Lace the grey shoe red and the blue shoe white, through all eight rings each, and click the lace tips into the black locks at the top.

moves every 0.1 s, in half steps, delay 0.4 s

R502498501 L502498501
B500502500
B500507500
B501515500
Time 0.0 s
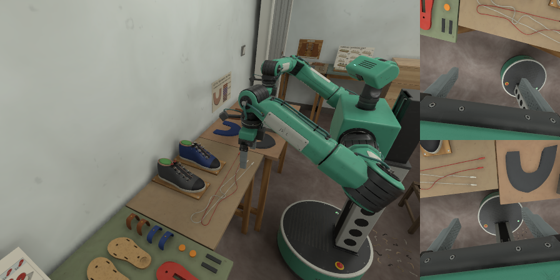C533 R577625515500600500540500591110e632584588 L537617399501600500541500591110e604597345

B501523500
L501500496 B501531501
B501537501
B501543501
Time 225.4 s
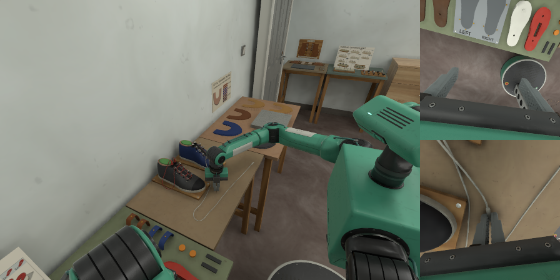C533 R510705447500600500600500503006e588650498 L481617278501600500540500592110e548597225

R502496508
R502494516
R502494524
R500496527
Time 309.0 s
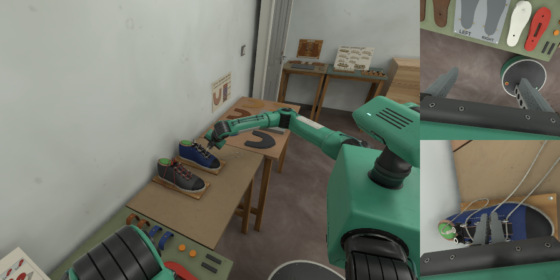C533 R500680505470580552576553463006e603636509 L481617278501600500540500592110e548597225

hold
hold
R500500500
R500502498499502502500
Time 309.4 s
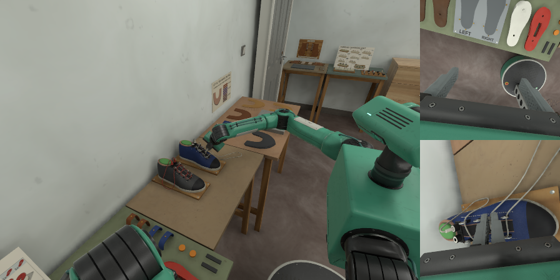C533 R500680504470579554575554462006e602636509 L481617278501600500540500592110e548597225

R499504496
R498504499
R498504499
R497504497500502500500
R497502495
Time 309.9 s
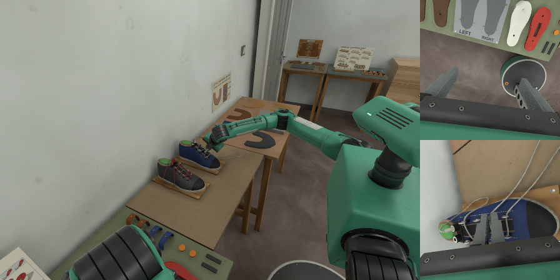C533 R499681504470579554574555461006e602636509 L481617278501600500540500592110e548597225

R496500493
R496500493
R496502493
R497502495
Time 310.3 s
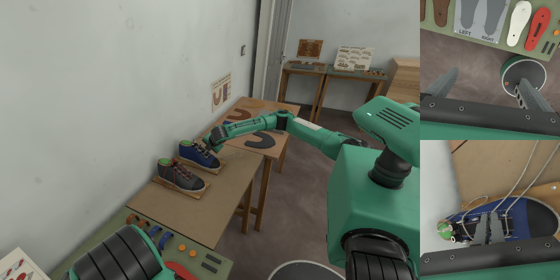C533 R498682503471579554574554460006e600637508 L481617278501600500540500592110e548597225

R497502497e493498496
R497502495e493496496
R499500494
R500500494
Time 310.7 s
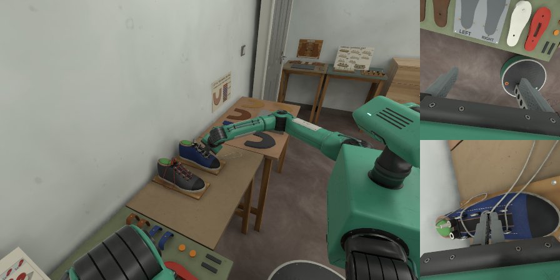C533 R497683502471579554574555460006e599637507 L481617278501600500540500592110e548597225

R501496496
R501496496
R501498496
R499500496
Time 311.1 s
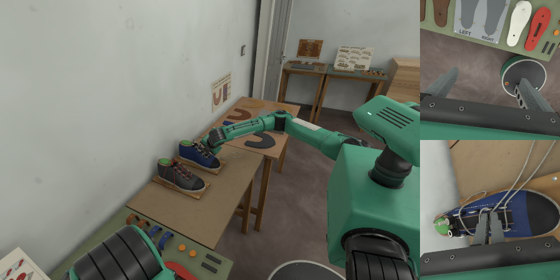C533 R496683500471579554574554460006e598637506 L481617278501600500540500592110e548597225

R497500497499498502500
R497502497489492507500
R500504498482486509500
R500504500476484512500
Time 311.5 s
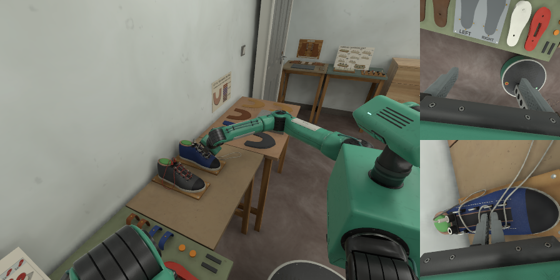C533 R495683499471579554574555460006e597637506 L481617278501600500540500592110e548597225

R498504500475482515500
R498502499477482514500
R497500497480486511500
R500498498487492507500
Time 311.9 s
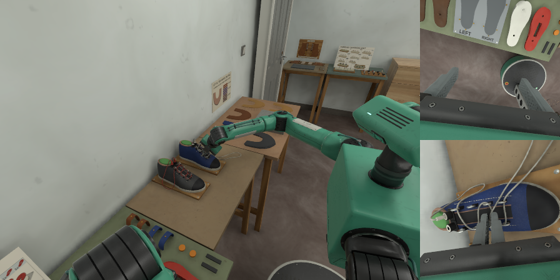C533 R494684499462583542574554460006e602639509 L481617278501600500540500592110e548597225

Re502498501
hold
hold
hold
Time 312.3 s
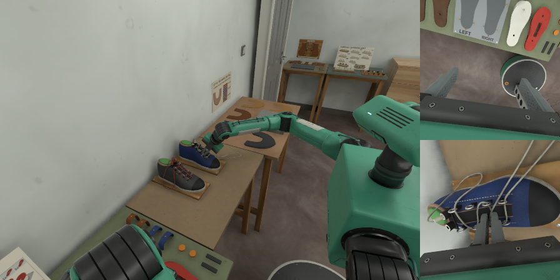C533 R494685498452584526574554460006e609642511 L481617278501600500540500592110e548597225

hold
R502500501500500500510
R502500501500500500508
hold
R502498500
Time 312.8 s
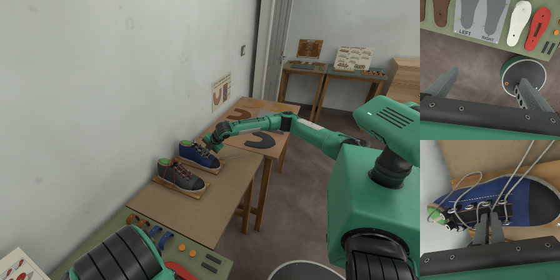C533 R494685498452584525574554460006e609641511 L481617278501600500540500592110e548597225

R506492499
R512484497500498500500
R510480491
R501482481500498500500
